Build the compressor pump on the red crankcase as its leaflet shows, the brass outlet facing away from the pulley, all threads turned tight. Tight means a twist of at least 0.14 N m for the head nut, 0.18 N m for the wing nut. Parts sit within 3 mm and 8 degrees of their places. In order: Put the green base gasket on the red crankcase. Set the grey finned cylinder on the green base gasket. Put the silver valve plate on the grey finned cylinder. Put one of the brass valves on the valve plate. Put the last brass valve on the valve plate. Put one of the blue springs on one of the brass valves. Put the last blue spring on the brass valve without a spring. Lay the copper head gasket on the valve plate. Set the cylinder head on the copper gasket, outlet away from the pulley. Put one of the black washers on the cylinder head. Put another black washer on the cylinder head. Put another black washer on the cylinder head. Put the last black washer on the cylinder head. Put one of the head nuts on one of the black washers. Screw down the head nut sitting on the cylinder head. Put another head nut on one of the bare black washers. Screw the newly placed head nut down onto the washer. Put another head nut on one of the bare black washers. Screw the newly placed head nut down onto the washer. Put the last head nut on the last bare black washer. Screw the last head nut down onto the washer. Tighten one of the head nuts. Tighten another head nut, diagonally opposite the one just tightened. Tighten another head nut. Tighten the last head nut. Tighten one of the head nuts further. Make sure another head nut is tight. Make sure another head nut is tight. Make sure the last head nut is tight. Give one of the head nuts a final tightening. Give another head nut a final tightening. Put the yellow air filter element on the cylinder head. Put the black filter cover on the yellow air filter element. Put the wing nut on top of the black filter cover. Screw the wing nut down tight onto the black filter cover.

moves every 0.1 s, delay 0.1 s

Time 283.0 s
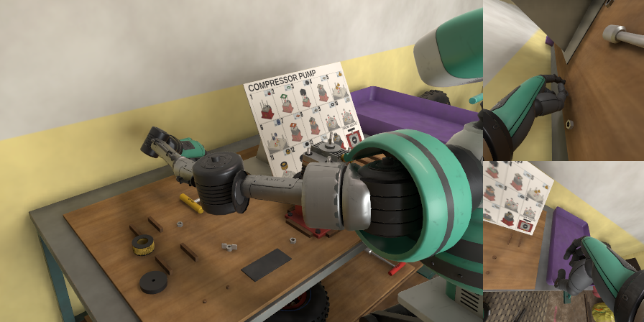C528 R650570512500600499467501594012t517528607i518566608m506543574r490541566l479538559e723571454 L467639509493589545422523442000t533422595i529391622m505460564r490463559l478463554e494589406

L504483500498495499500i501502501
L507484500496491498500i500498499
L508485500495488497500i499497499
L509488500494486496500i499497499
L508489500494485496500
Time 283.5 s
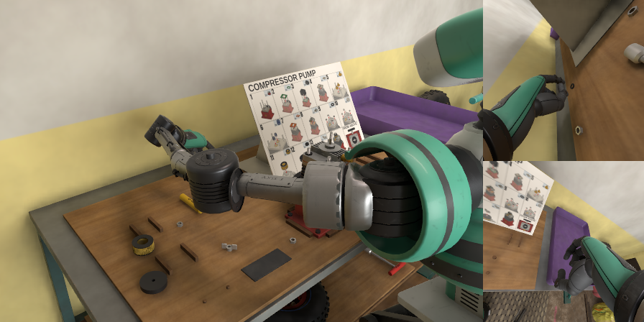C528 R650570512500600499467500594012t517528607i518566608m506543574r490541566l479538559e723571454 L469632510491592537433522429000t533422595i529391622m505460564r490463559l478463554e491584401

L508490500494485496500
L508490501494485496500
L509490501494485495500
L509490500494485495500e499487502
L508490500494485496500
